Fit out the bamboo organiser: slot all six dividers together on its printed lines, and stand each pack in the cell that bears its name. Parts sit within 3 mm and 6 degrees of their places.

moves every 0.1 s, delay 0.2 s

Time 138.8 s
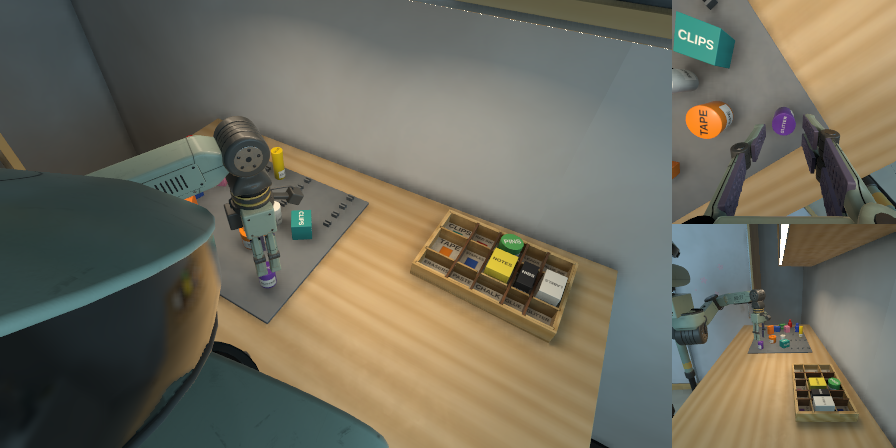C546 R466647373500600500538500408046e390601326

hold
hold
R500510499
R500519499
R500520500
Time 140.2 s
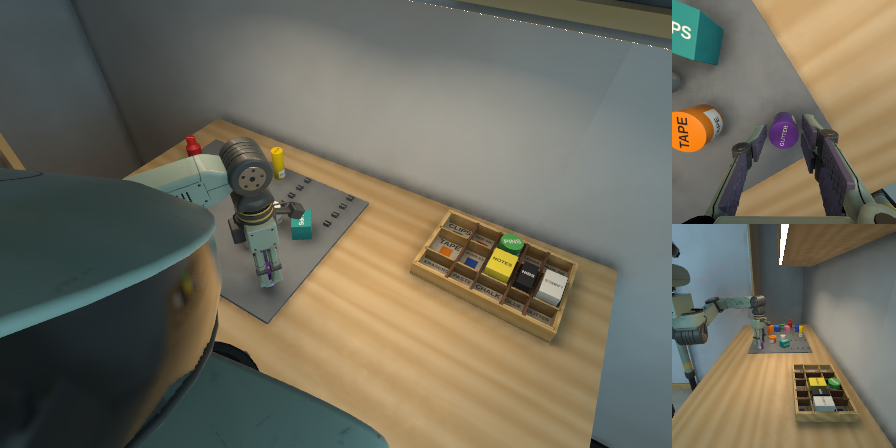C546 R466655372500600500538500408041e389605327

hold
hold
hold
hold
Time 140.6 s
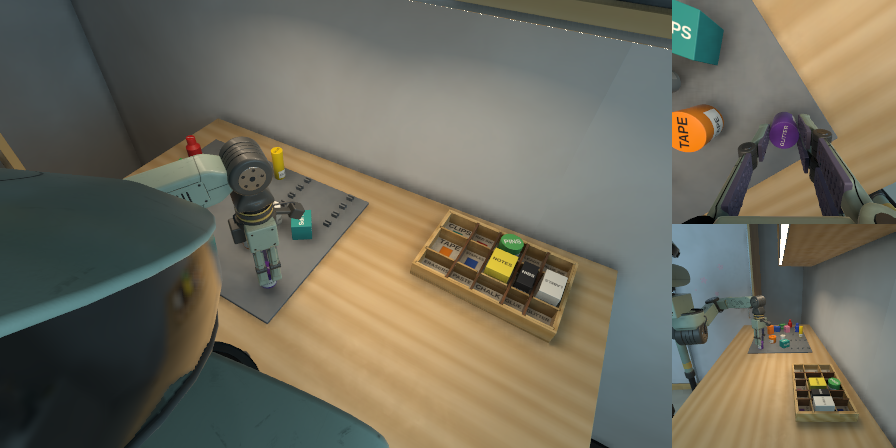C546 R466655372500600500538500408034e389605327

hold
R501490500
R504481500
R516476498
R529478497
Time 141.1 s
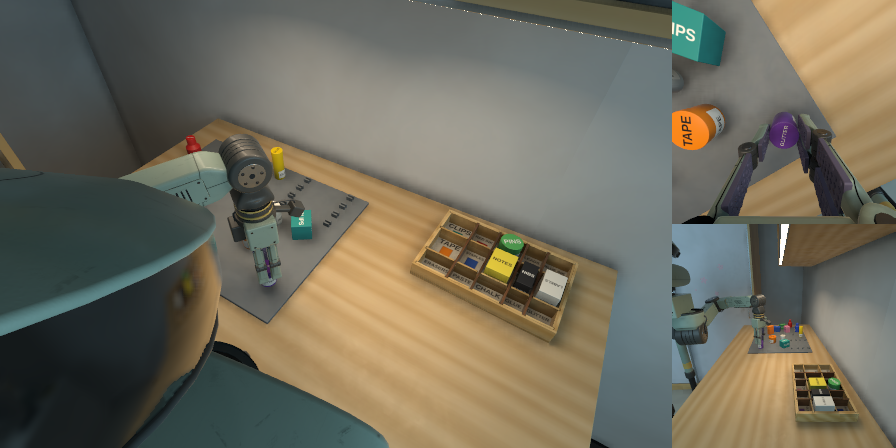C546 R466652372500600500538500408034e389604327

R541485497500499501500
R549493496
R553496495
R553496494
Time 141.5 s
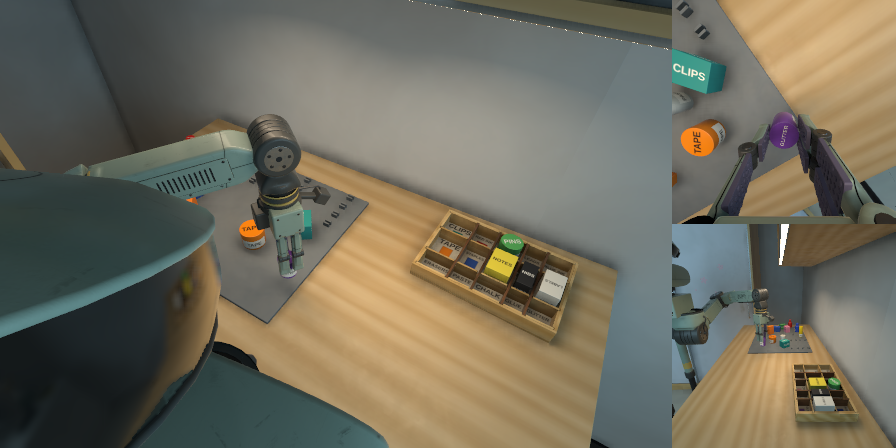C546 R480645371499600500539500408034e396596335

R553496493500499499500
R552497493e540502537
R553496494e543505536
R554497493e547498530
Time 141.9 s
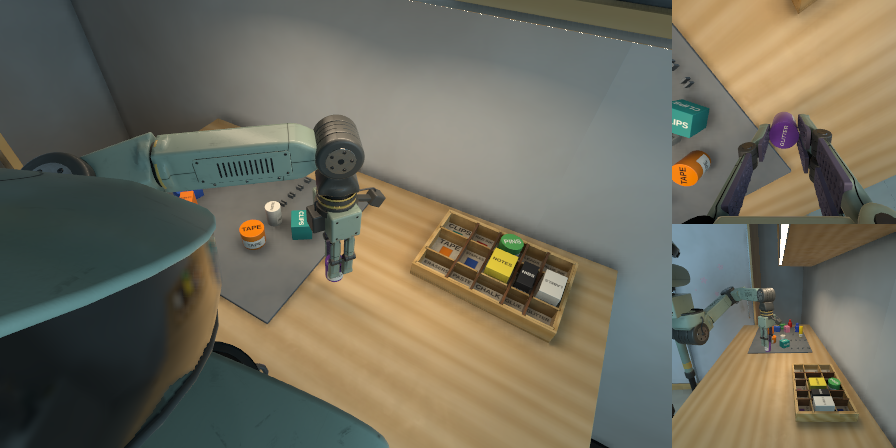C546 R503643367499600500540501408034e413589349

R553496492e549500527
R554496492500499499500e551507527
R553497493e551504521
R553497492
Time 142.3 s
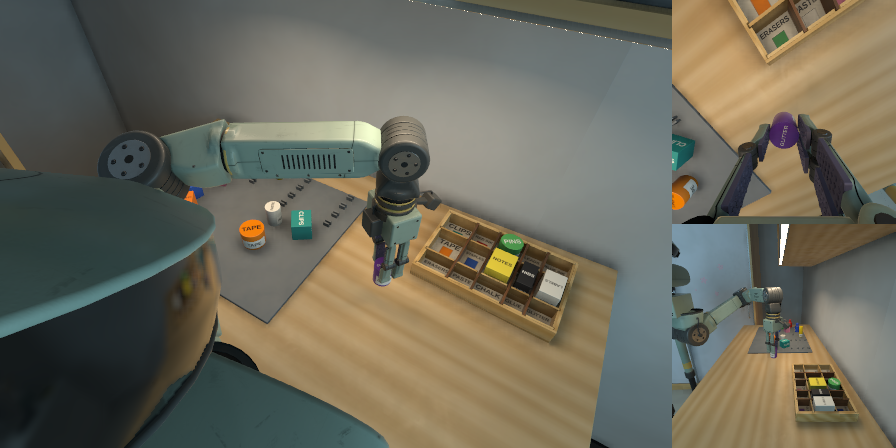C546 R525641363499600500540500408034e433589362

R553496491501499499500
R552496492
R553496492
R552497492
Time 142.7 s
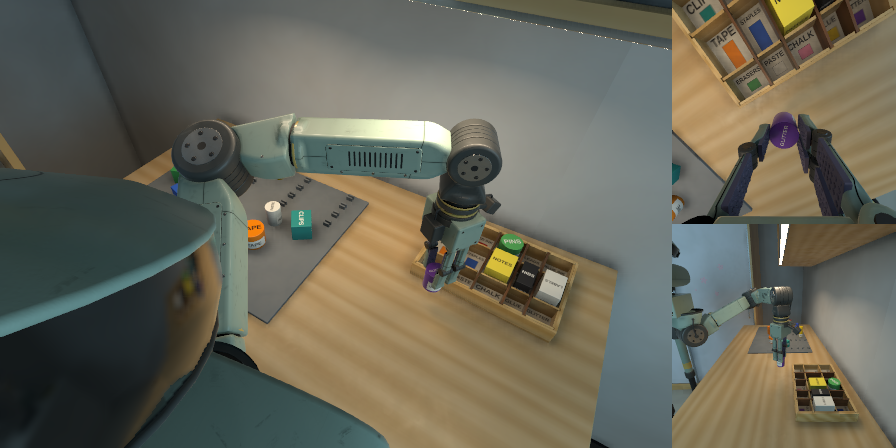C546 R548640359499600500542500409034e456589368

R553496492
R552496492501499499500
R554496492
R552497493
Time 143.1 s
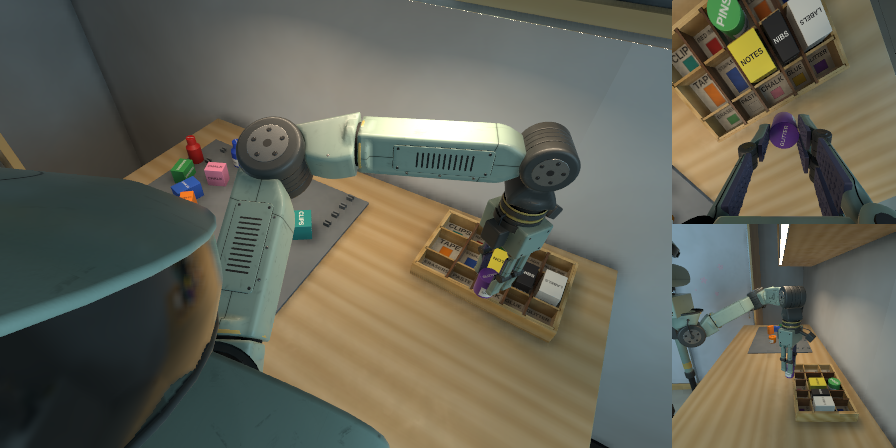C546 R570638355499600500542500409034e479587367

R546499493
R538502495
R523506498500499499500
R511509499
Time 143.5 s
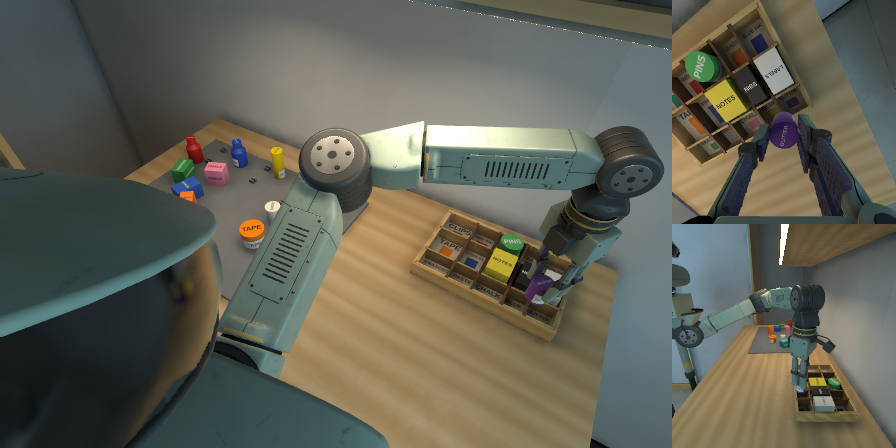C546 R591638350499600500543500410034e501588361

R503507501
hold
hold
hold
